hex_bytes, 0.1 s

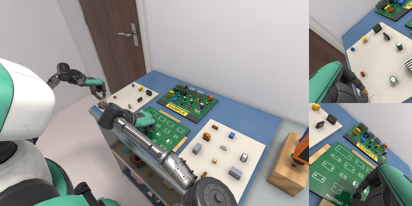R -88 499 414, 5 100 3, 71 -6 70, 4, tips 15 33 124, 16 59 125, 7 45 63, -10 43 56, -22 42 51. L -329 477 646, 0 100 0, -69 0 -73, 0, tips 15 -36 124, 16 -57 126, 6 -45 65, -10 -42 58, -21 -40 53. Base. Camera 551, -6 64 76, 100 10 0

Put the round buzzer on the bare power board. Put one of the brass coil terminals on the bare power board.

800800800800800800FFF80080080080080080080180181680B7F781580A800810800800800800800800FFF80E7FB7FC80080080080080080E7F480380F800800800800800800
